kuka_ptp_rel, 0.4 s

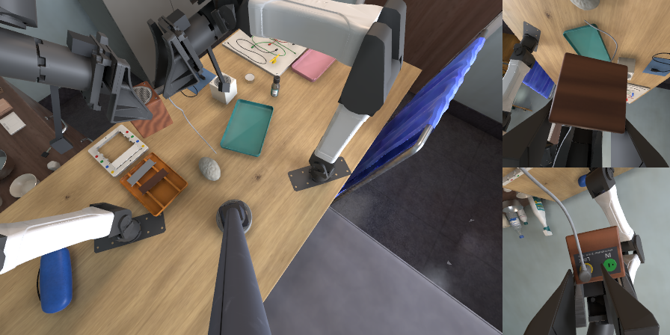R joints 40 3 93 29 21 -26, 259 63 1134, -37 91 -21, -93 -35 12, 37. L joints 32 -21 89 75 61 -24, 223 117 1140, 18 -69 -70, 93 36 -12, 70. Camera -105 -17 1471, 37 -12 -92, -30 -95 0

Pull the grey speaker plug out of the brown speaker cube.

R: PTP_REL {A1 0.38, A2 0.00, A3 0.02, A4 -0.66, A5 0.27, A6 0.58}
R: GRIP(34.8)
L: GRIP(59.8)
